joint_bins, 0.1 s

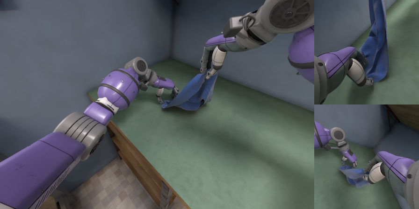R joints 113 43 -53 115 62 -92 46, 549 -114 225, 10 3 -99, 96 27 11, 0, tips 15 42 123, 21 55 125, 4 52 124, -12 49 122. L joints 91 6 -30 55 63 -73 -48, 668 -4 19, 6 -15 -99, -37 92 -16, 48, tips 15 -15 124, 21 -78 125, 4 -78 126, -12 -79 122. Torso joints 323. Base. Head 5 42. Camera 197 7 410, 74 7 -67, 9 -100 0

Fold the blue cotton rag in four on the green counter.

129 127 128 127 128 128 128 0 128 128 128 128 128 128 128 128 128 128 128 128 128 128 128 128 128 128 128 131 128 128 128 128 128 128 128 128 128 128 128 128 128 128 128 128 128 128
